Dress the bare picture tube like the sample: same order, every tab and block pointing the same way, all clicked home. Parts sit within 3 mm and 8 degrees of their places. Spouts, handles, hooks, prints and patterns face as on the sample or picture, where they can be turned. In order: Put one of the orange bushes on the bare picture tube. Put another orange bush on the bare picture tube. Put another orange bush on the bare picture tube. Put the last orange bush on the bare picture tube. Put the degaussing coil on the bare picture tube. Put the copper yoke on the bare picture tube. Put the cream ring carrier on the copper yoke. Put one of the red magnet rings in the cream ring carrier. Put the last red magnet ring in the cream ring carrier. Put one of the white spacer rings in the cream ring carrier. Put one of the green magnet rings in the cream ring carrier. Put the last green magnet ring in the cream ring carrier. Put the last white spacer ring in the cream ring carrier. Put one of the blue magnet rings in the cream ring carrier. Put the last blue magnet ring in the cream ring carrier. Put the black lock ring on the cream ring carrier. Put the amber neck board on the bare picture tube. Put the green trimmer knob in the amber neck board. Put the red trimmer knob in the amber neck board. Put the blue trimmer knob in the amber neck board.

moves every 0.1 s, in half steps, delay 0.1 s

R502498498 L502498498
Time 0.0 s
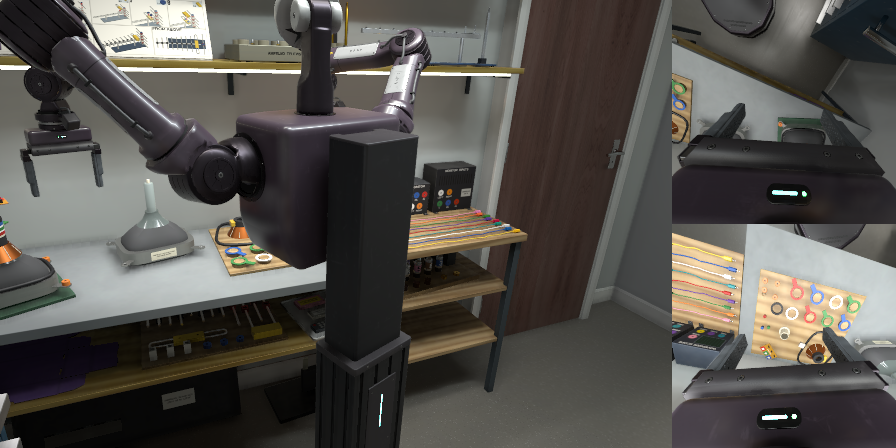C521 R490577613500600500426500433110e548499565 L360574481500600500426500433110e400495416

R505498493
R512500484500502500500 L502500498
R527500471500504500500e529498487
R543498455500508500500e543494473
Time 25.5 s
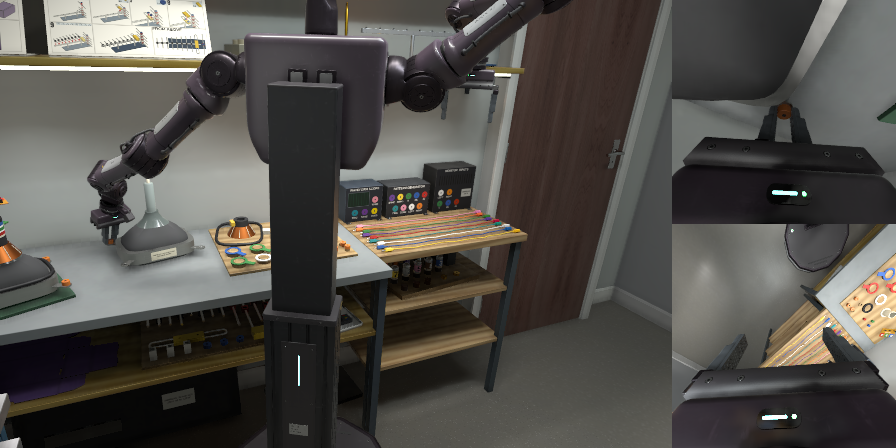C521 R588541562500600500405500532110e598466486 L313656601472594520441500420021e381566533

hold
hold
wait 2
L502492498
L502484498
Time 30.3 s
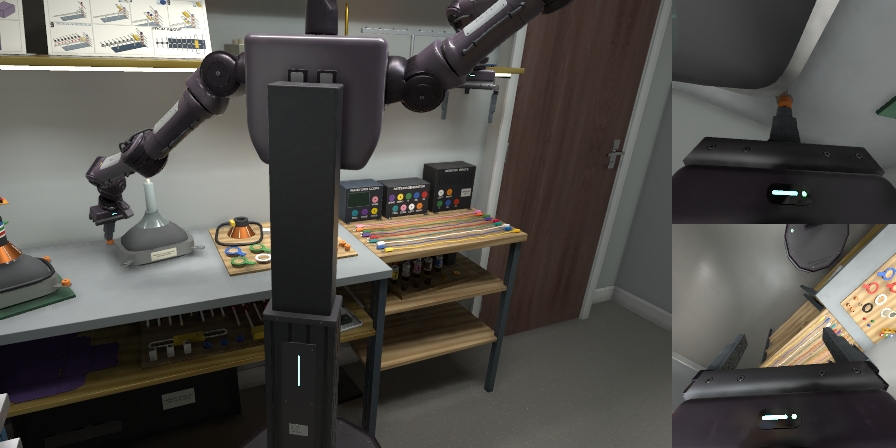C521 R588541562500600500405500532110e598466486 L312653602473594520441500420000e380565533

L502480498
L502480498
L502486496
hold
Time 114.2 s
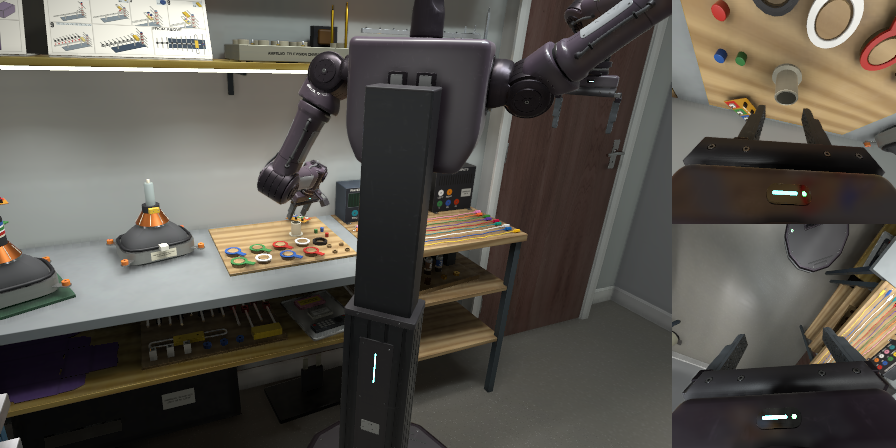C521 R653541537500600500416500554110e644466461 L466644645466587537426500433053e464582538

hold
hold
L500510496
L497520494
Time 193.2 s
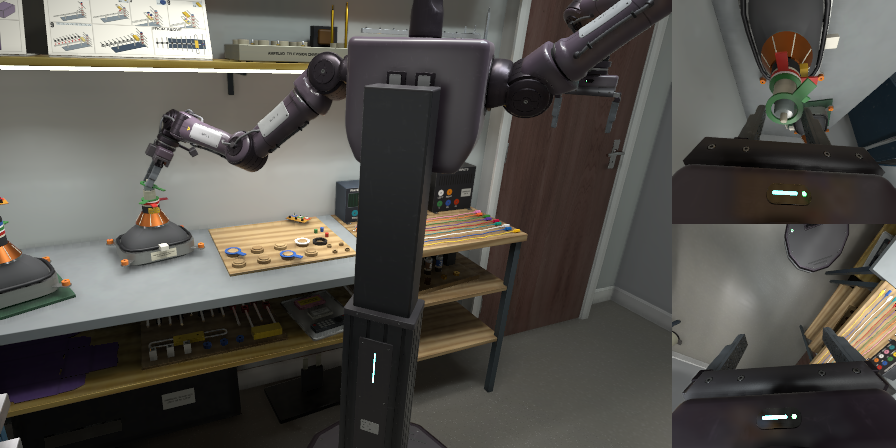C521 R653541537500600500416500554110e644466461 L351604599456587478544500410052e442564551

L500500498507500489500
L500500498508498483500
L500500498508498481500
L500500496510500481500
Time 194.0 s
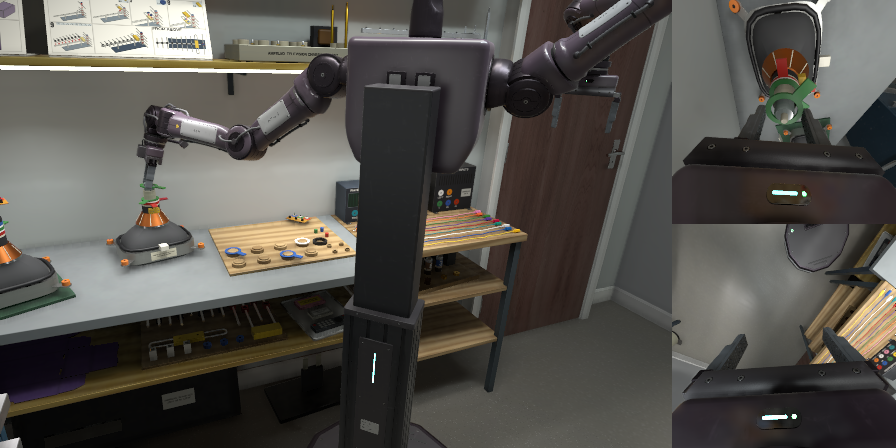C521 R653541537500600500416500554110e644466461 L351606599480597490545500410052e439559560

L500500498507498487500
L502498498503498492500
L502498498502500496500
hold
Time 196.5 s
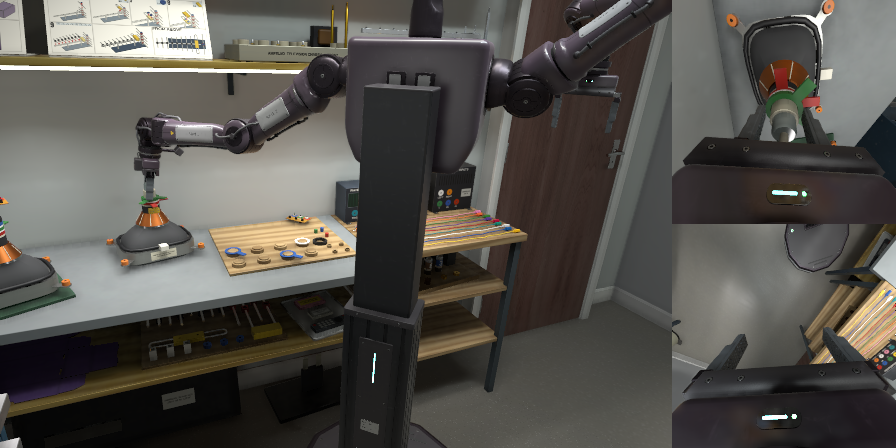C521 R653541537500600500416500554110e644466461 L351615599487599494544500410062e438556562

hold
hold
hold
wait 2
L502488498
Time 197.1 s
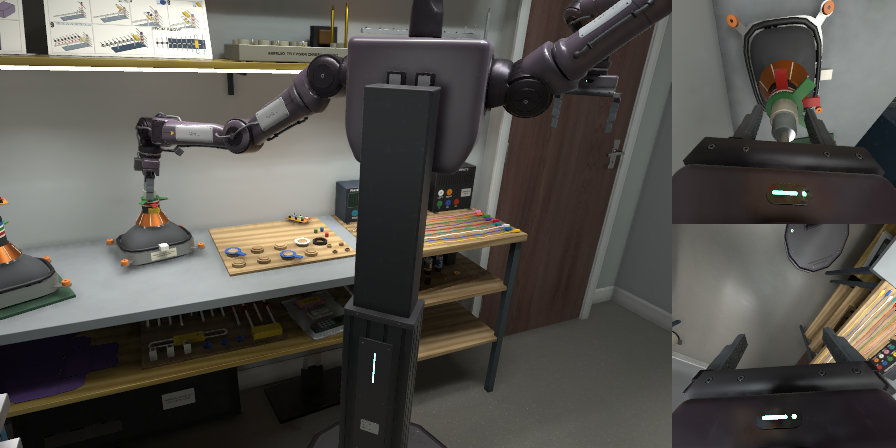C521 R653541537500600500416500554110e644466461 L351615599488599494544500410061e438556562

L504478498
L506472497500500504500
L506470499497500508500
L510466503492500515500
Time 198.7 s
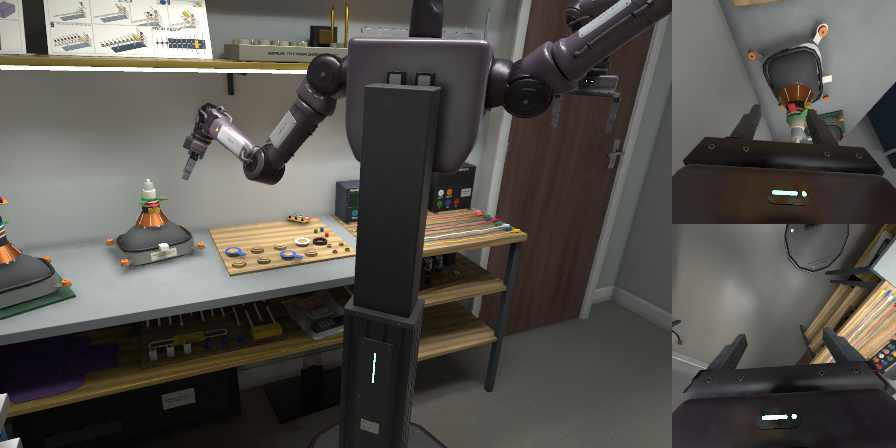C521 R653541537500600500416500554110e644466461 L382603617457590491520500402066e456577550

L595546501500524496500
L595546501500522496500
L595544503502522496500
L595544503502524496500e546520466
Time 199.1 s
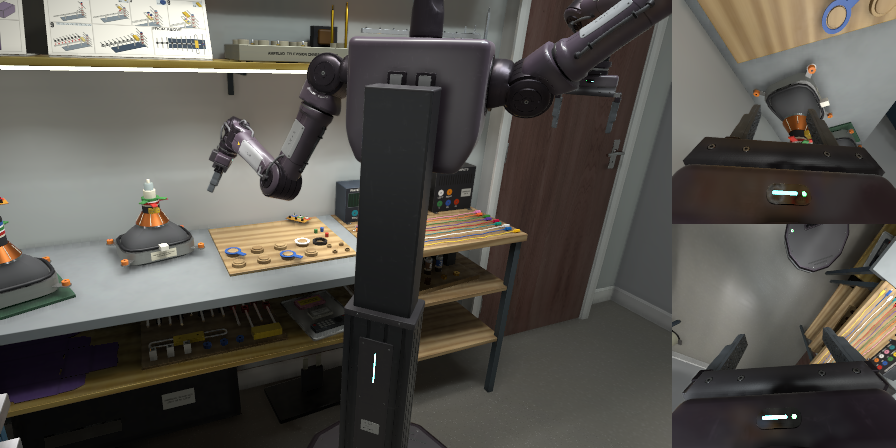C521 R653541537500600500416500554110e644466461 L403614617458591499502500400066e468584541

L595544503500524496500e540514465
L595546503500522496500e530510460
L595546501500522496500
L595546501500524496500
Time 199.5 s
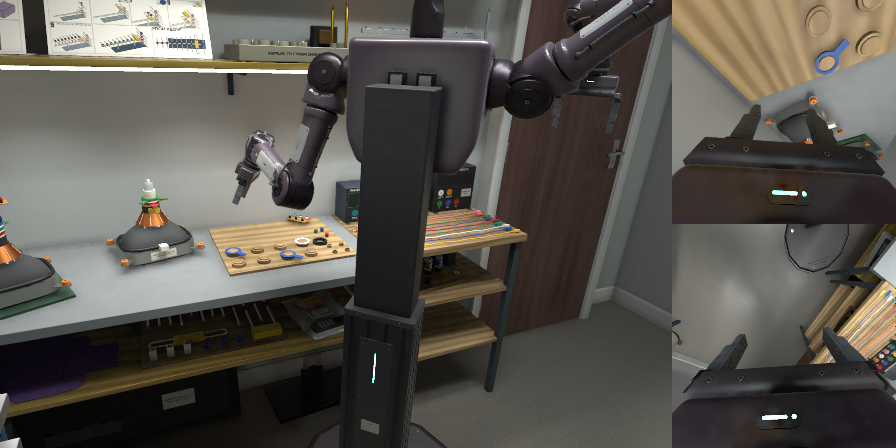C521 R653541537500600500416500554110e644466461 L425624619461592506484500401066e474586532

L595546503500524496500
L595546503500524496500
L595546503500524496500
L593544503500522496500
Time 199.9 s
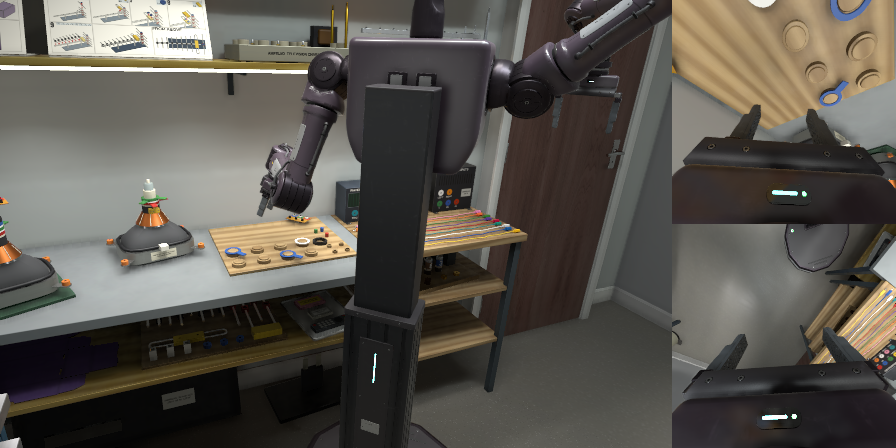C521 R653541537500600500416500554110e644466461 L447634620465593513466500406066e472584524

L593544503500522496500
L589544502498522496500
L579542501498520496500
L565542502500516496500
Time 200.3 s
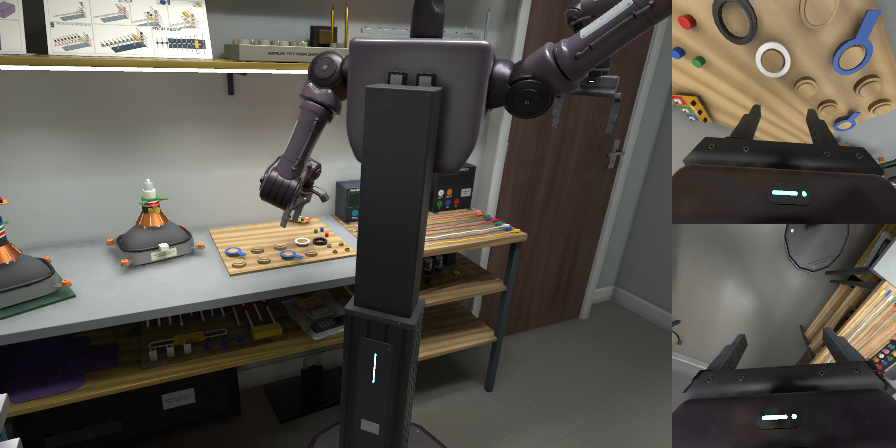C521 R654541537500600500416500554110e644466461 L466644621469594517451500413066e466581524

L546544501500512498500
L526536499500508498500e480492518
L510524499
hold
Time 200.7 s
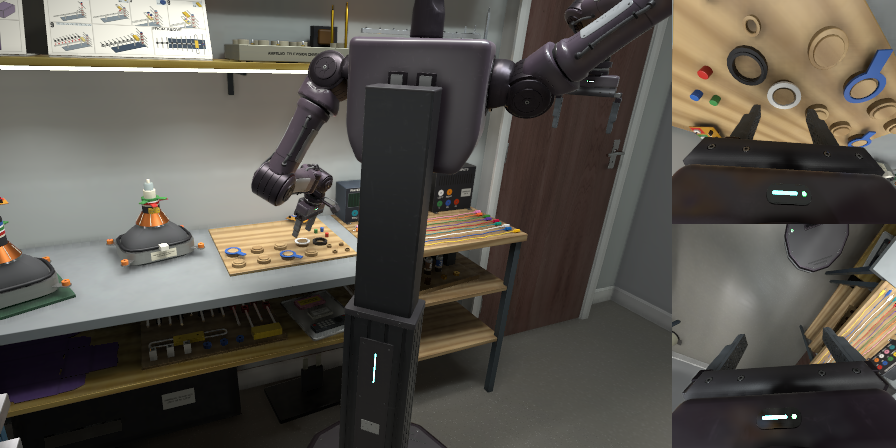C521 R653541537500600500416500554110e644466461 L473652621471594518446500416066e461579528

L498502498
hold
hold
L500498500
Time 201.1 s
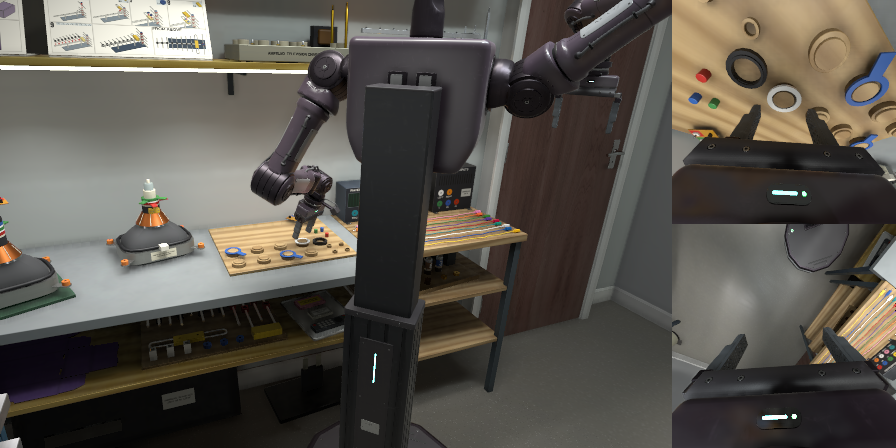C521 R653541536500600500416500554110e644466461 L473653621471594518446500416066e462580528

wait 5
L498500498
hold
L498500500
hold
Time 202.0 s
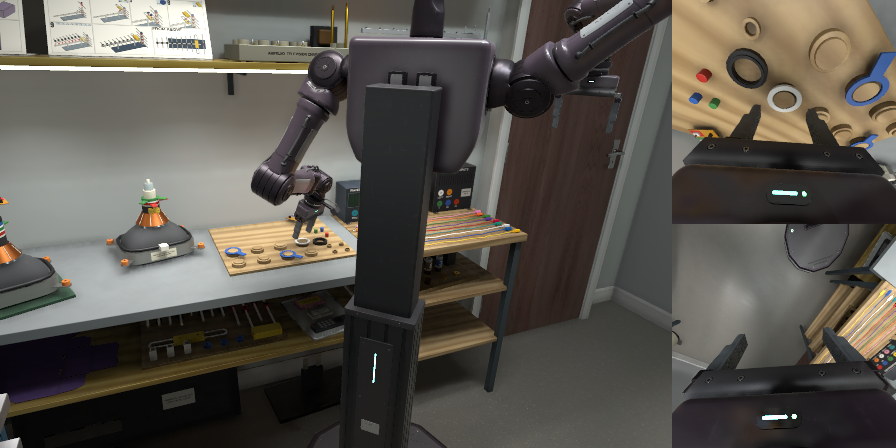C521 R653541537500600500416500554110e644466461 L473653621471594518446500416066e462580528

hold
L500510498
L498522498
L498524498
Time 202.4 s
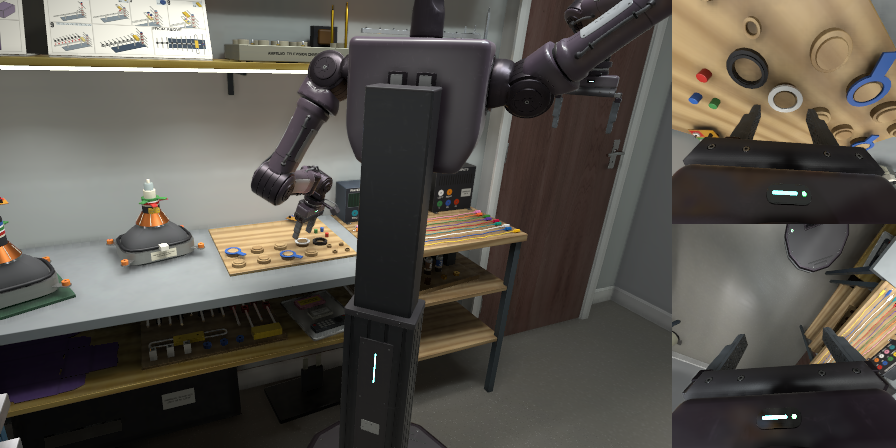C521 R654541536500600500416500554110e644466461 L473654621471594518446500416066e461579529

L498522500
L500514498
hold
hold
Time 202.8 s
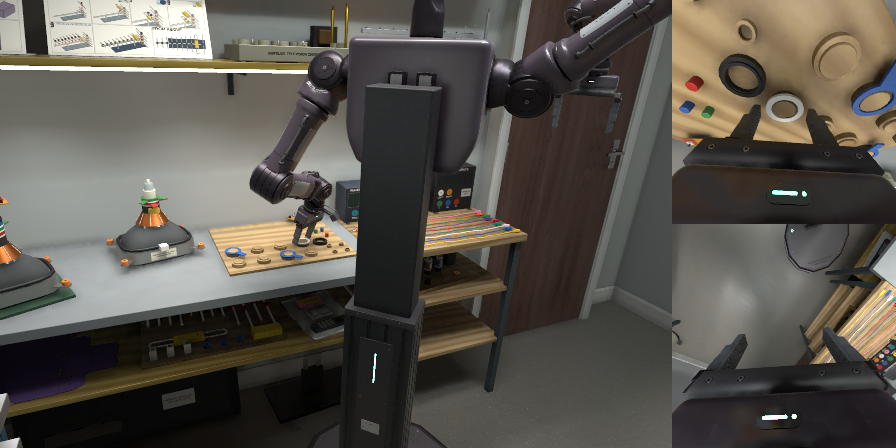C521 R653541537500600500416500554110e644466461 L473658621471594518446500416066e460579530

L498498498502500500460
L498498498502500500460
L498500498500500500460
hold
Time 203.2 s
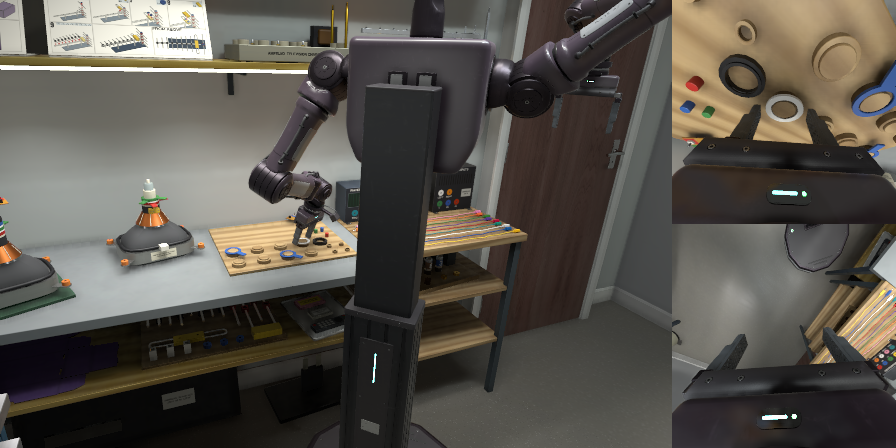C521 R653541536500600500416500554110e644466461 L473658621471594519446501416066e460579530

hold
L500498500
hold
hold
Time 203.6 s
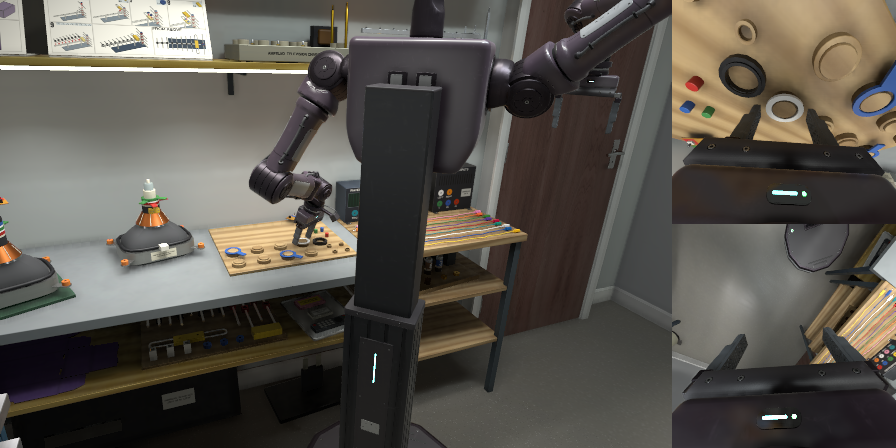C521 R653541537500600500416500554110e644466461 L473658621471594519446500416059e460579530

L500500498500500500460
L500500498500500500490
L500500498500500500490
L498500498500500500490
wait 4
L500490498
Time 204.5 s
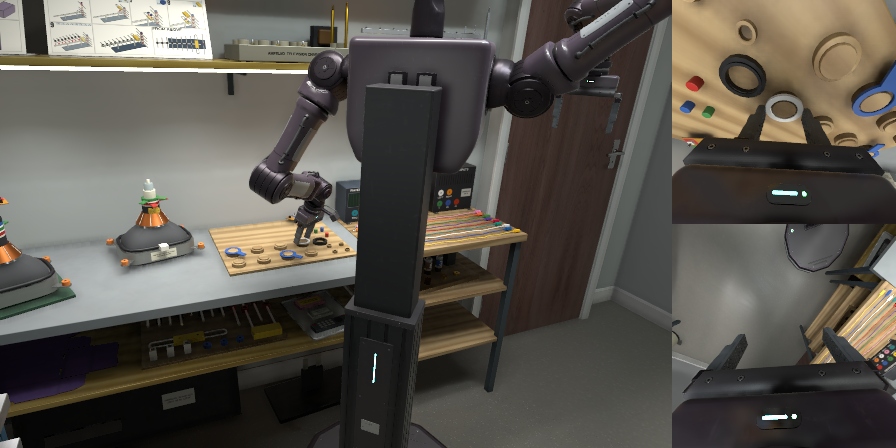C521 R654541537500600500416500554110e644466461 L473658621471594519446500416052e460579530

L498478498
L488462497
L475450495500498500500
L453446494500496500500
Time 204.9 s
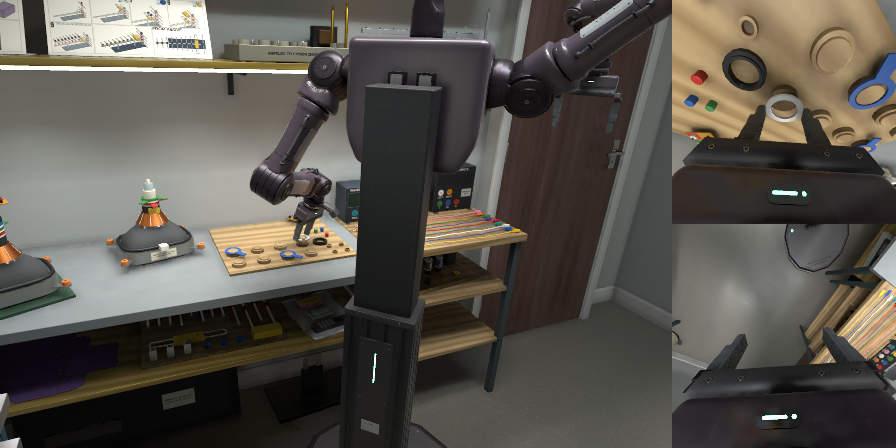C521 R653541537500600500416500554110e644466461 L471652621471594519446500416052e463580526

L430450490500494500500
L416452488500492500500
L408450489500492502500
L406448489500492502500
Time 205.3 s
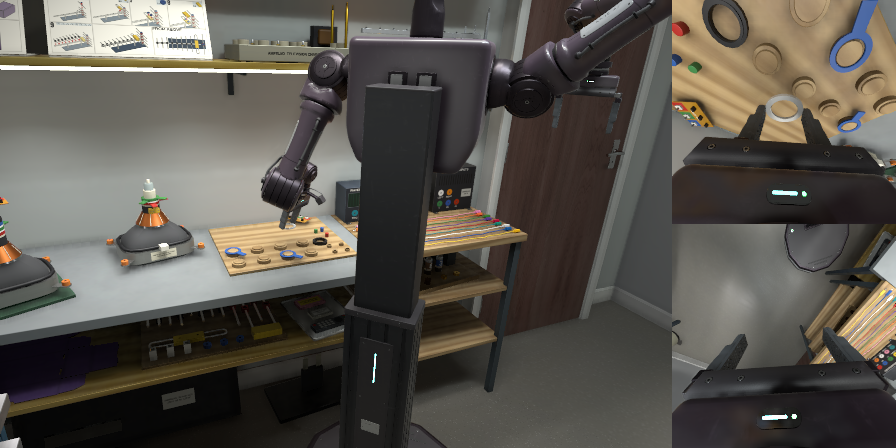C521 R653541536500600500416500554110e644466461 L455641619471594517450500413052e473583521

L406448489500492500500
L408448487500492500500
L408448487500490502500
L406448487500490502500
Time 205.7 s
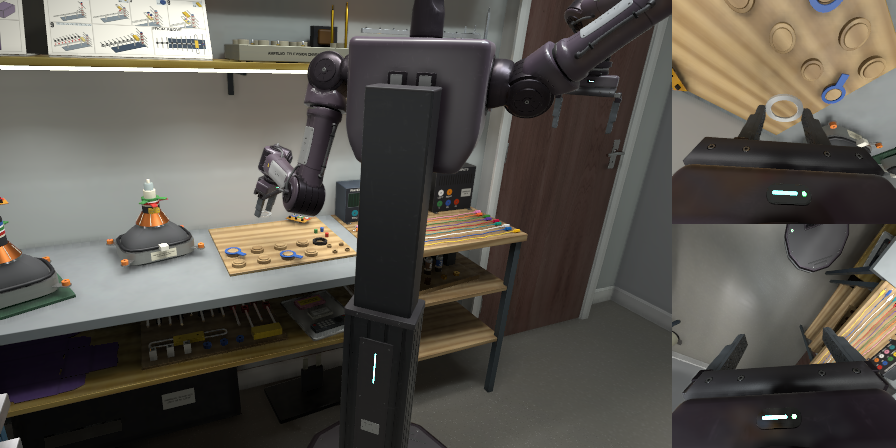C521 R654541537500600500416500554110e644466461 L435629616470594516455501411052e484588528

L406448487500492500500
L408448487500492500500
L406448487498492502500
L406446487498492502500e462490567
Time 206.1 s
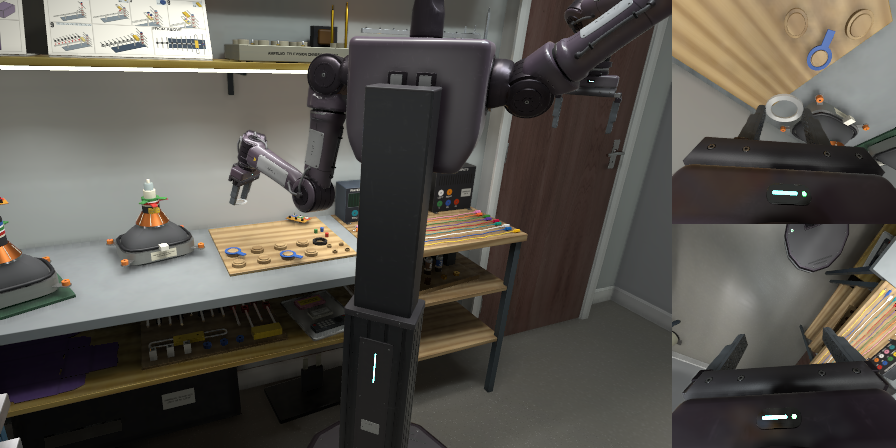C521 R653541537500600500416500554110e644466461 L415618613469594514461501408052e485589544

L406446487500492502500e455486564
L408448487500490500500
L410448487500492500500
L410448487500492502500
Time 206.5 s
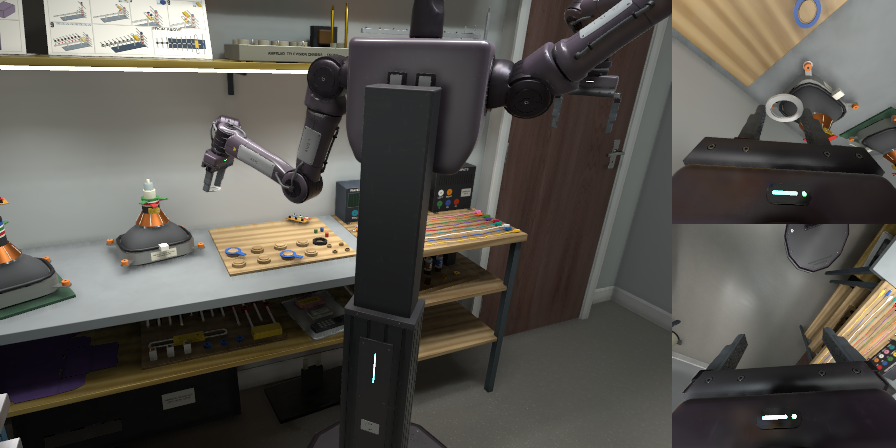C521 R653541537500600500416500554110e644466461 L394607611468594511467500406052e473584557

L414452484500492502500
L417458484500492502500
L417466482500492500500
L419478477500494500500
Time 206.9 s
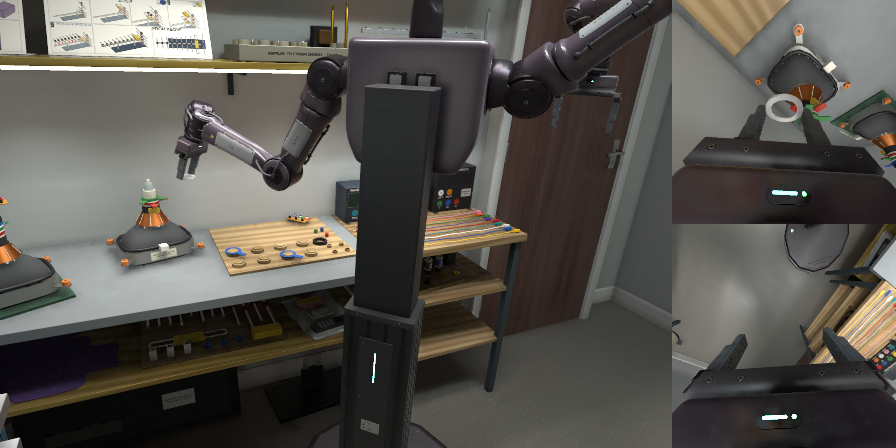C521 R653541537500600500416500554110e644466461 L375597608467594509472500404052e459577560

L421486475500494502500
L426494473500494502500
L434500474502494502500
L449510478
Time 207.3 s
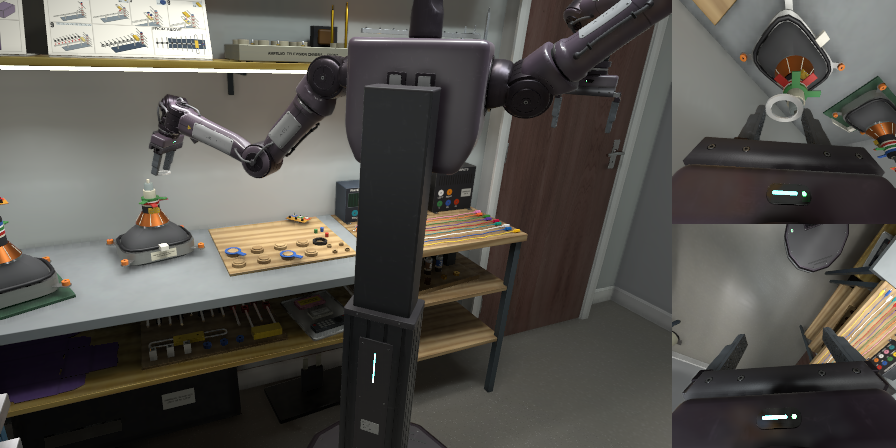C521 R653541537500600500416500554110e644466461 L357595603467594508477500403052e447568558

L466520484500498502500
L485532490
L498540496
L502536498
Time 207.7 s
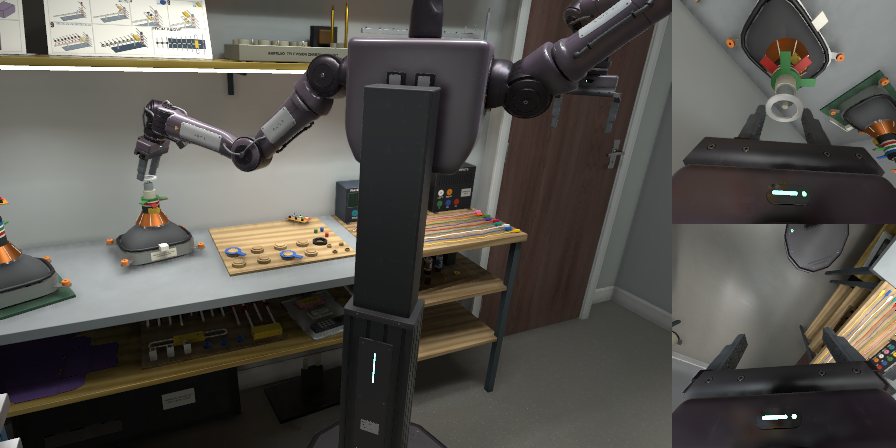C521 R653541537500600500416500554110e644466461 L351601600466594508478500402052e445567554

L502524498
L502512496e495496495
hold
hold
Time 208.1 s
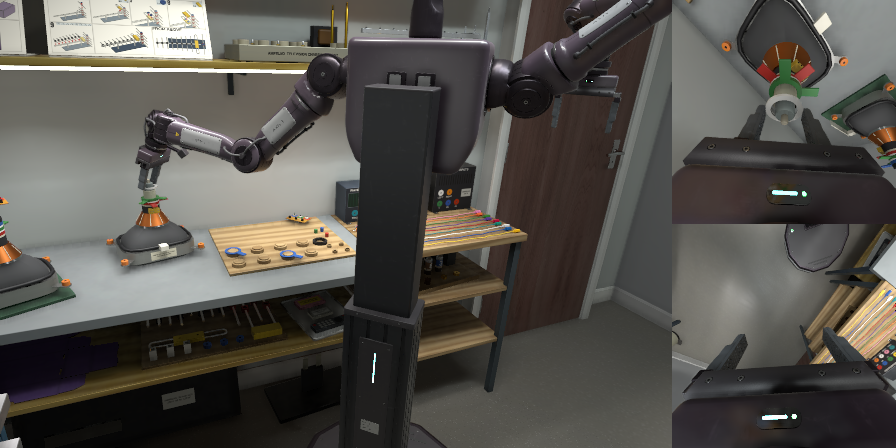C521 R653541537500600500416500554110e644466461 L350606600466594508478500402052e444567553

hold
hold
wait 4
L502496498
hold
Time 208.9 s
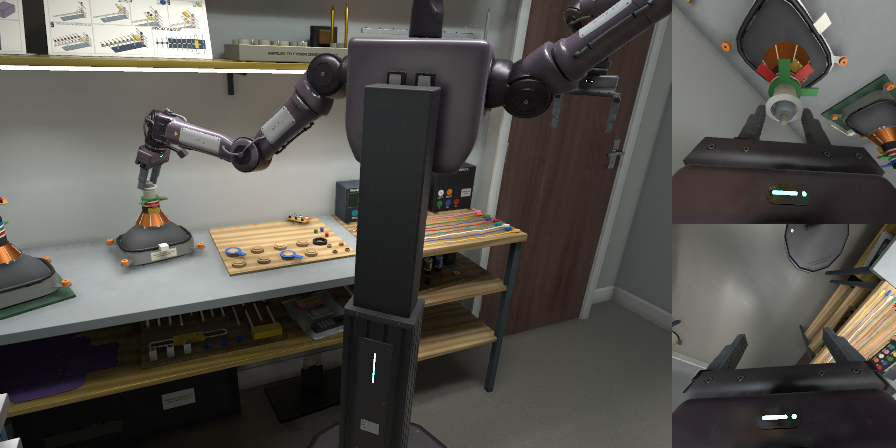C521 R653541537500600500416500554110e644466461 L351606600466594508478500402052e444567553

hold
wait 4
L504504496500498498500
L504510496
L502514498
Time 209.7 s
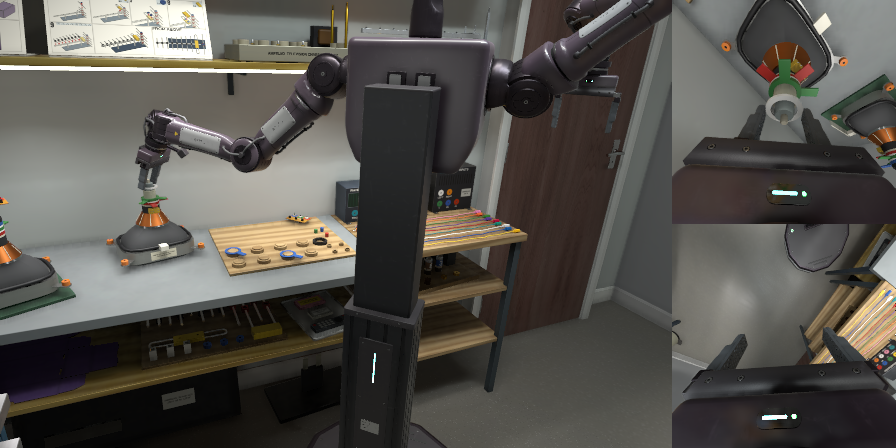C521 R653541537500600500416500554110e644466461 L351607600467594507479500402052e444567553

L502518498
L502520496
L502522496500500500500
L502518498
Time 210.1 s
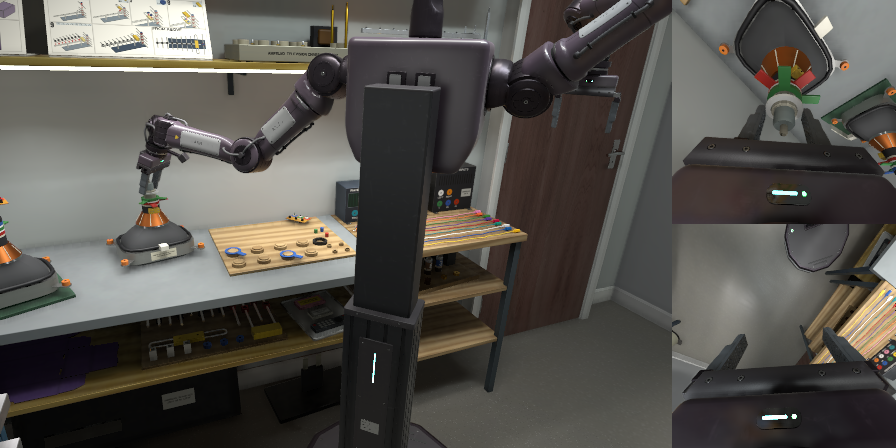C521 R653541537500600500416500554110e644466461 L351611600467594507479500402052e444567552

L502512498
hold
hold
hold
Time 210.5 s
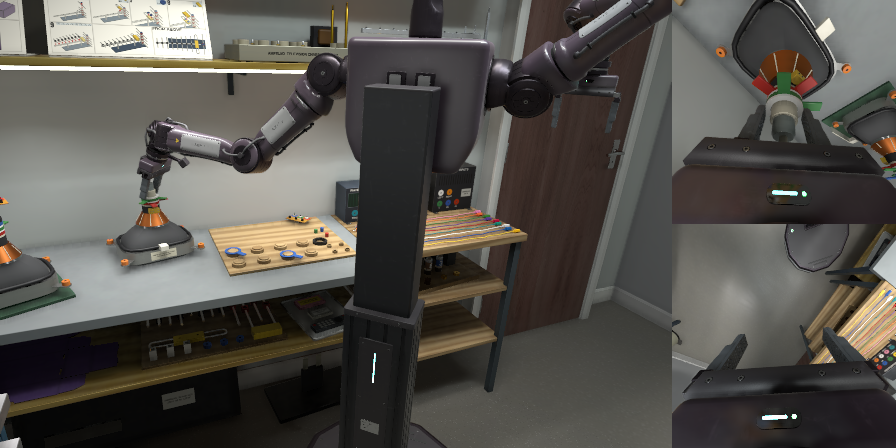C521 R653541537500600500416500554110e644466461 L351614600467594507479500402052e445568551

L502498498500500500510
L502498498500500500509
hold
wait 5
L500486496
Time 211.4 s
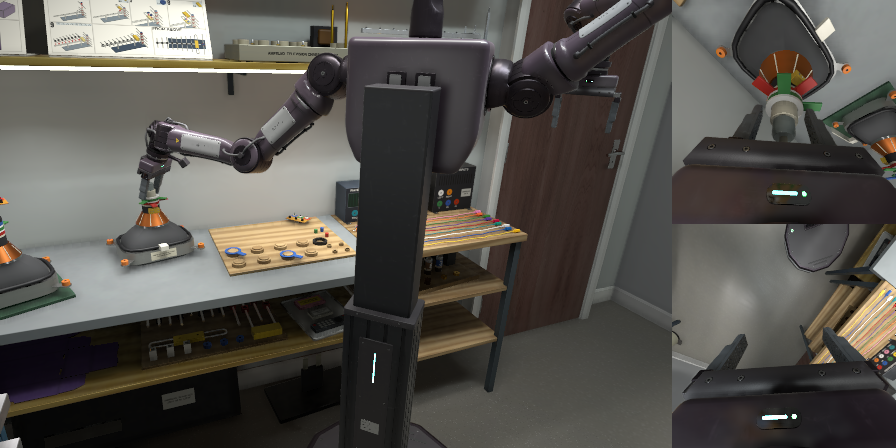C521 R653541537500600500416500554110e644466461 L351614600467594507479500402061e445567551

L502474496
L512456497501500506500
L521444493501500512500
L530438494504502516500
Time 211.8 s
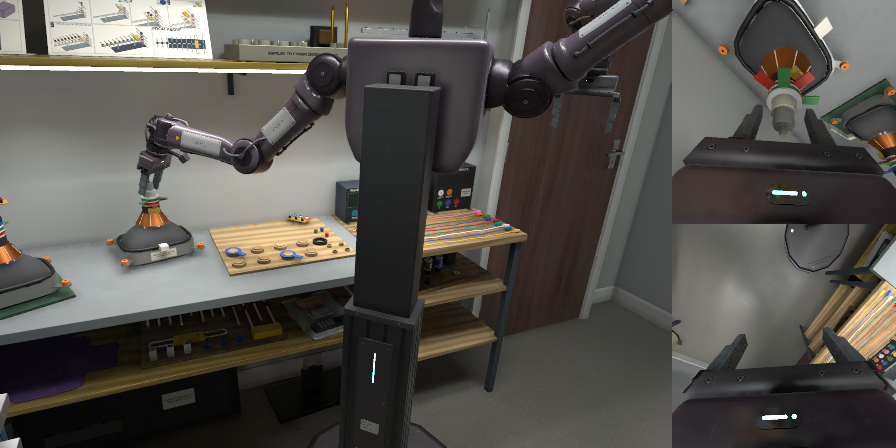C521 R653541537500600500416500554110e644466461 L352607600464593507479500402061e447570551

L536440500504504518505
L538460516503510512500
L540484533500518502500
L549506540500528498500
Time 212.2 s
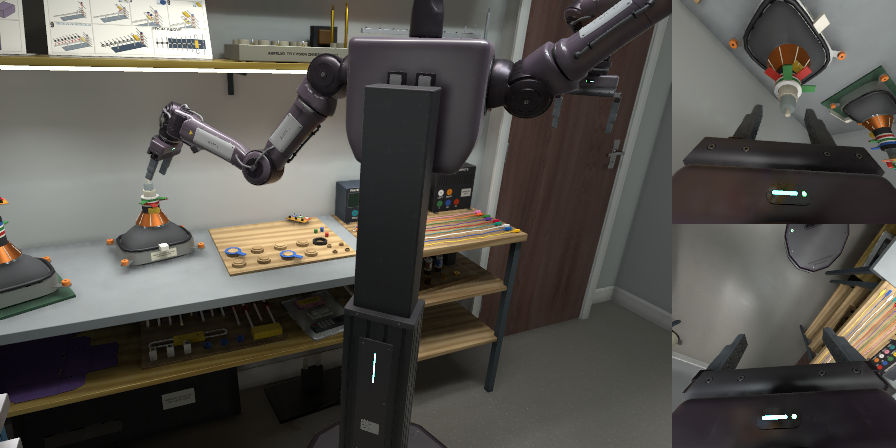C521 R653541536500600500416500554110e644466461 L360597602456589512473500404062e454576551

L557520536500534496500
L562536517497534494500
L566550500498534496500
L569560488500536496500
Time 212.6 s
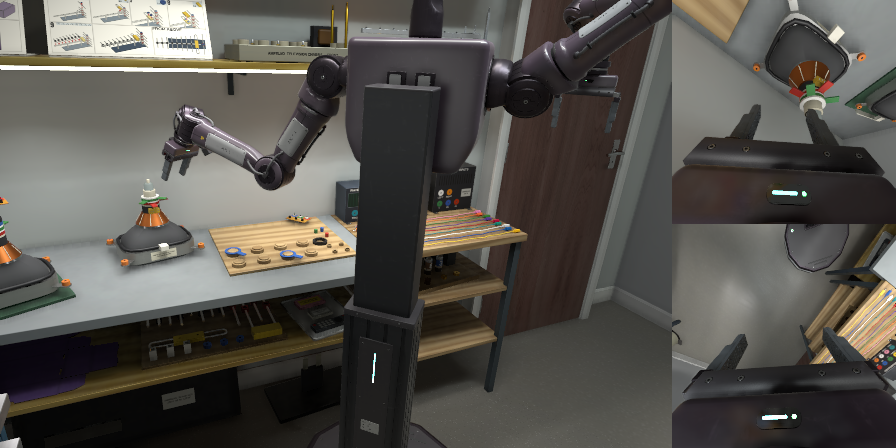C521 R653541537500600500416500554110e644466461 L373603609462590521450499413066e464581554

L570564480500536496500e551524490
L570568478498536496500
L568570478496536496500
L568570480496536496500
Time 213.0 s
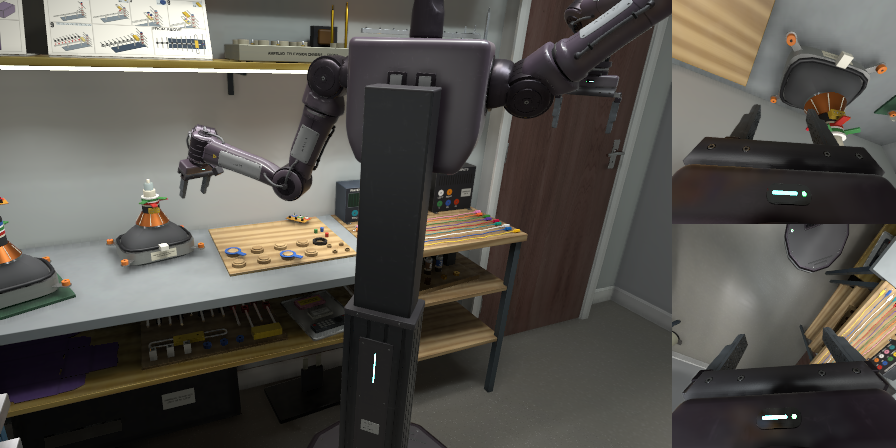C521 R653541536500600500416500554110e644466461 L389618605472591529428499431066e475586550

L568568480496536496500
L568568478498536496500
L568568476498536496500
L564566478496534496500
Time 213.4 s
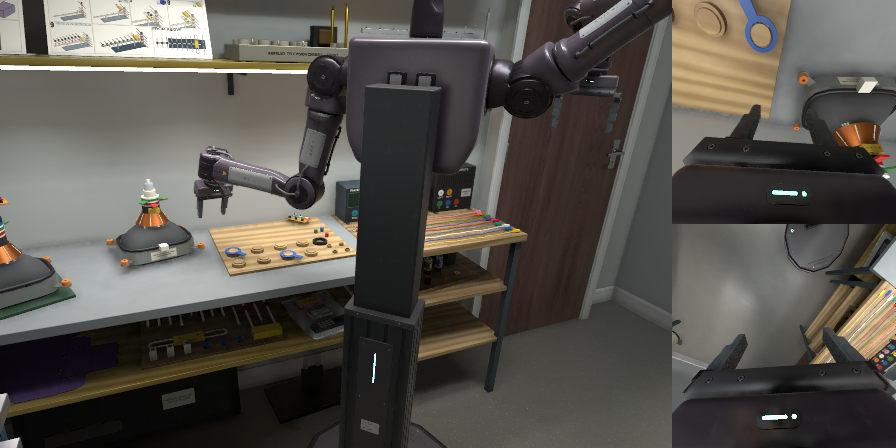C521 R653541537500600500416500554110e644466461 L404633601482593533412500453066e483589540

L558562481496532498500
L546560482498526498500
L535556486498518498500
L519542492
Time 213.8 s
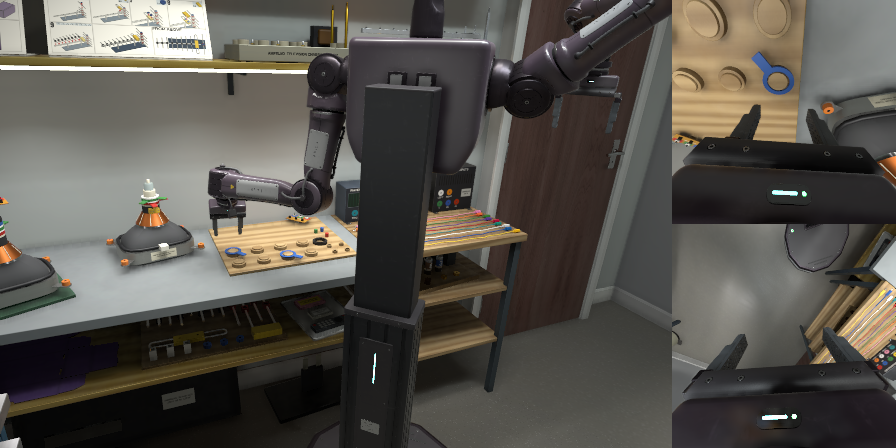C521 R653541537500600500416500554110e644466461 L416647597491594533403500474066e487588530

L506526497500502500500
L502512498
L500504498
hold
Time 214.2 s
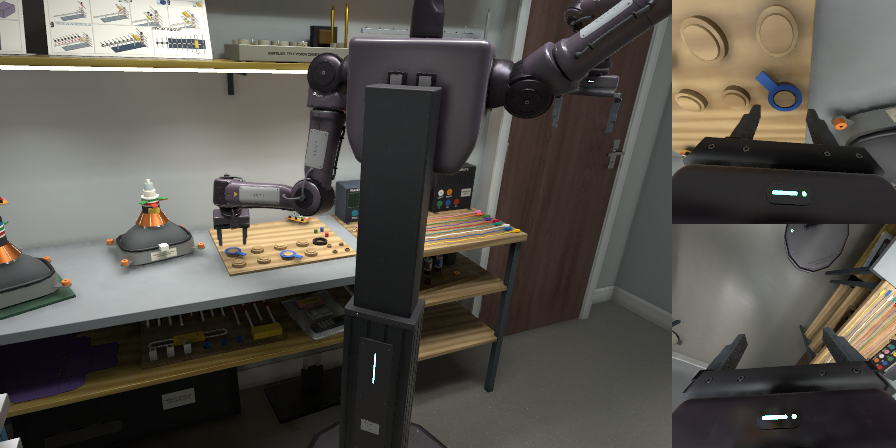C521 R653541537500600500416500554110e644466461 L418653597492594533403500476066e487588528

hold
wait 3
L498498500
hold
hold
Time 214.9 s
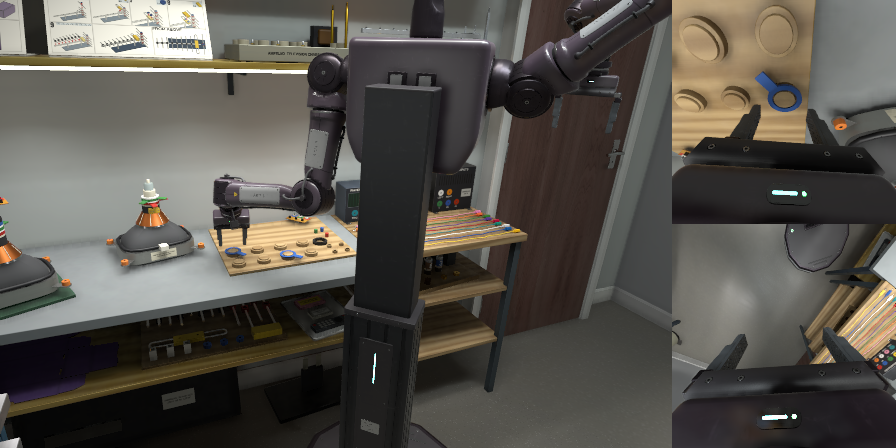C521 R653541537500600500416500554110e644466461 L418652597492594533403500476066e487588529

hold
L498506498500502500500
L498512498
L498518500502502500500
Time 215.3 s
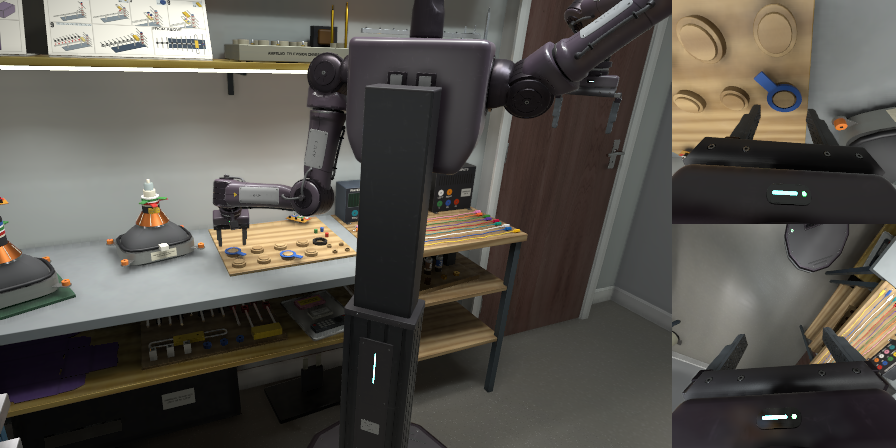C521 R653541537500600500416500554110e644466461 L417654597492594532403500477066e486588528

L498522500502502500500
L500520498
L500512498
L500506498
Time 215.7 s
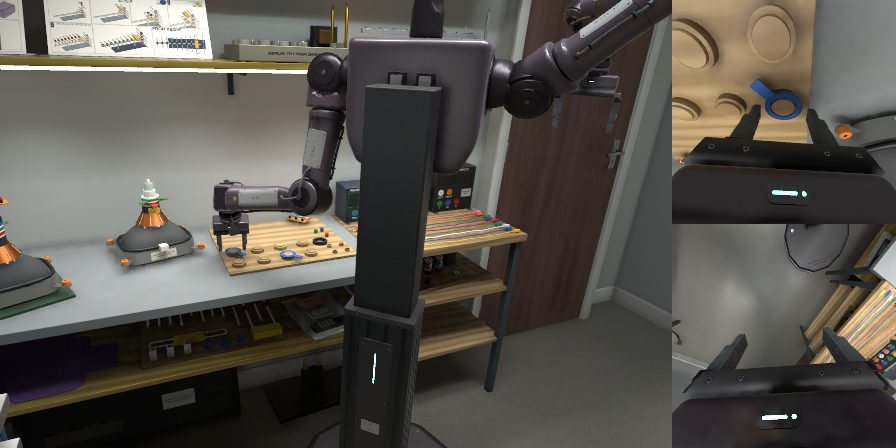C521 R653541537500600500416500554110e644466461 L417658597493594533402500478066e485588527

hold
hold
L500498498500500500460
L500498498500500500460
L500500500500500500460
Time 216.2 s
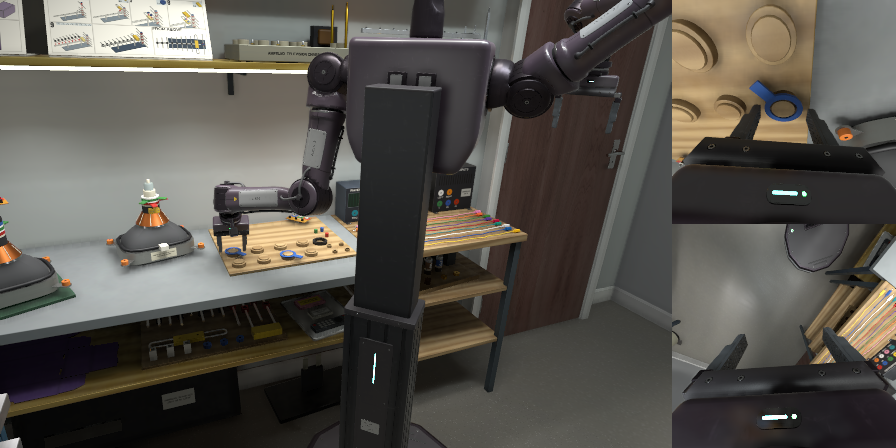C521 R653541537500600500416500554110e644466461 L417658597492594533402500478061e485588527

L500500500500500500460
L500500498500500500490
L500500498500500500490
L500500498500500500490
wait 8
L500502498
hold
hold
L500492498
